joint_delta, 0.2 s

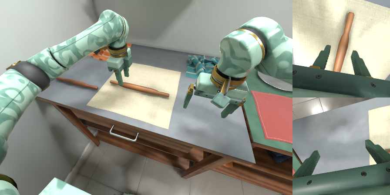R joints 105 29 -78 110 -133 125 -143, 489 -92 874, 0 0 -100, 0 100 0, 110. L joints 88 42 -59 96 129 -139 10, 576 246 843, 0 0 -100, 100 -2 0, 50. Torso joints 162. Base. Head 18 50. Camera 225 24 1188, 61 20 -77, 31 -95 0

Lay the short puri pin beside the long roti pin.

R499500499500499499500500 L478549532515515485473500 B500500500
